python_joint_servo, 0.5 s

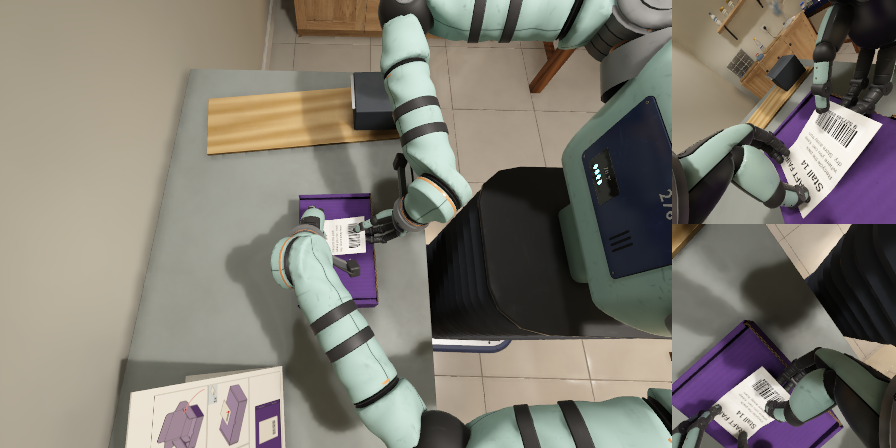R joints 80 33 -91 121 76 -93 -44, 396 -26 906, 85 10 -52, -53 2 -85, 20, tips 13 24 104, 18 55 106, 3 57 105. L joints 62 27 -58 79 101 -69 -17, 488 -23 888, 1 0 -100, -5 100 0, 42, tips 13 -12 105, 18 -67 105, 4 -66 105. Torso joints 285. Base. Camera 445 182 1533, 1 -33 -94, -100 -3 0
right.servo_j([1.398, 0.584, -1.589, 2.109, 1.330, -1.627, -0.769])
right.gripper.move(0.020)
right.move_thumb(0.013, 0.024, 0.104)
right.move_index(0.018, 0.055, 0.106)
right.move_middle(0.003, 0.057, 0.105)
left.servo_j([1.086, 0.476, -1.018, 1.378, 1.768, -1.201, -0.296])
left.gripper.move(0.042)
left.move_thumb(0.013, -0.012, 0.105)
left.move_index(0.018, -0.067, 0.105)
left.move_middle(0.004, -0.066, 0.105)
torso.move(0.285)
base.move(0.000, 0.000, 0.000)

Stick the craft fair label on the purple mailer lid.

right.servo_j([1.444, 0.602, -1.544, 2.189, 1.522, -1.647, -0.742])
right.gripper.move(0.041)
right.move_thumb(0.013, 0.014, 0.104)
right.move_index(0.018, 0.066, 0.105)
right.move_middle(0.003, 0.066, 0.105)
left.servo_j([1.082, 0.465, -1.021, 1.351, 1.769, -1.201, -0.313])
left.gripper.move(0.043)
left.move_thumb(0.012, -0.012, 0.105)
left.move_middle(0.003, -0.070, 0.107)
